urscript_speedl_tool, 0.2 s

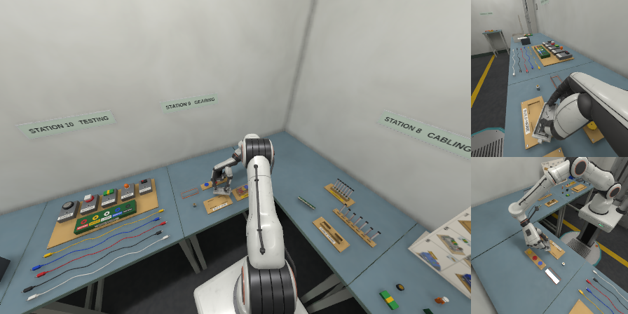R -89 756 609, -7 79 -61, -98 4 17, 22, tips 21 36 176, 21 98 178, 9 62 97, -14 59 86, -31 57 78. Camera 837, 0 64 76, 100 0 0

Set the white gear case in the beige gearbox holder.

speedl(in_tool([0.063, 0.026, 0.053, 0.54, -0.10, -0.72]), a=5)
rq_move(242)
set_thumb([0.000, 0.000, 0.000])
set_index([0.000, 0.000, 0.000])
set_middle([0.000, 0.000, 0.000])
set_ring([0.000, 0.000, 0.000])
set_little([0.000, 0.000, 0.000])
